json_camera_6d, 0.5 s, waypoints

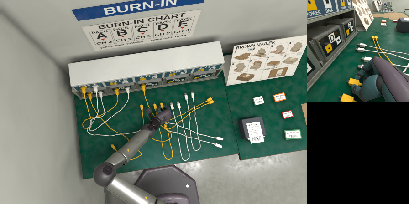R 54 28 1588, -12 -46 88, 98 -19 4, 3, tips 15 33 124, 16 59 125, 6 44 71, -10 40 62, -21 40 56. Base. Camera 1581, 0 -19 -98
{"arm": {"position": [0.054, 0.028, 1.588], "rotation": [-0.147, -0.871, -0.470, 0.982, -0.185, 0.037], "gripper": 0.003, "thumb": [0.015, 0.033, 0.124], "index": [0.016, 0.059, 0.125], "middle": [0.006, 0.044, 0.071], "ring": [-0.010, 0.040, 0.062], "little": [-0.021, 0.040, 0.056]}, "base": [0.000, 0.000, 0.000]}

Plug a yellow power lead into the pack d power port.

{"arm": {"position": [0.057, 0.015, 1.547], "rotation": [-0.147, -0.871, -0.470, 0.982, -0.185, 0.037], "gripper": 0.000, "thumb": [0.016, 0.047, 0.119], "index": [0.018, 0.046, 0.120], "middle": [0.006, 0.044, 0.065], "ring": [-0.010, 0.040, 0.058], "little": [-0.021, 0.041, 0.052]}, "base": [0.000, 0.000, 0.000]}
